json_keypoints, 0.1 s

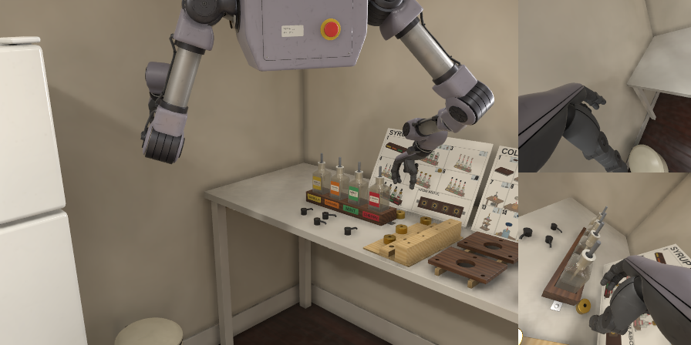R 333 -455 139, 2 -1 -100, 96 28 1, 56, tips 15 11 124, 24 82 126, 5 82 125, -11 40 66, -27 37 59. L 430 331 356, 0 0 -100, -100 0 0, 96, tips 15 12 123, 26 -105 124, 5 -106 125, -16 -106 122, -40 -102 103. Base. Camera -1242 318 703, 94 -16 -29, -18 -98 -4
{"right": {"points": [330.8, -453.7, 259.1, 296.5, -465.6, 138.6, 369.4, -444.7, 139.7], "thumb": [14.9, 11.5, 124.2], "index": [23.7, 82.2, 125.6], "middle": [5.0, 82.3, 125.4], "ring": [-11.3, 40.0, 65.6], "little": [-27.0, 37.3, 59.1]}, "left": {"points": [430.1, 331.0, 475.8, 372.1, 330.9, 355.8, 488.1, 330.9, 355.8], "thumb": [15.0, 12.0, 123.1], "index": [25.9, -105.4, 124.4], "middle": [5.0, -106.2, 125.3], "ring": [-16.1, -106.3, 121.7], "little": [-39.7, -102.0, 103.2]}, "base": [0.0, 0.0, 0.000]}

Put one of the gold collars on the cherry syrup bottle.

{"right": {"points": [304.2, -484.8, 218.5, 270.2, -499.0, 98.2, 340.8, -472.2, 98.9], "thumb": [15.0, 11.5, 124.3], "index": [23.7, 81.8, 125.6], "middle": [5.0, 81.6, 125.3], "ring": [-11.4, 39.8, 65.4], "little": [-27.4, 38.1, 58.4]}, "left": {"points": [430.1, 330.7, 475.8, 372.1, 330.7, 355.8, 488.1, 330.7, 355.8], "thumb": [15.0, 11.9, 123.1]}, "base": [0.0, -0.1, 0.000]}
